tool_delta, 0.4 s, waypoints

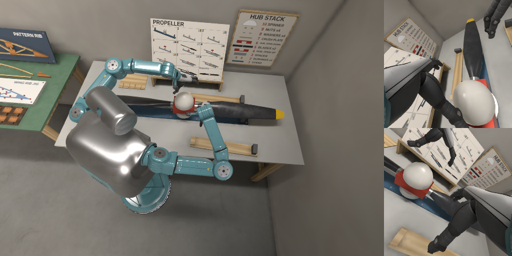R 106 905 572, 0 100 0, 25 0 97, 96, tips 15 -22 118, 21 115 118, 4 117 120. L 0 901 765, 1 100 0, -86 1 -50, 96, tips 15 37 106, 22 -130 107, 4 -130 108. Base. Camera 1199, 4 88 47, 100 -4 0

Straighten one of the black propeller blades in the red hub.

R499500501499500500500t500500500m500500499 L500500500499499500500t500499500i500500501m500501500 B523402600
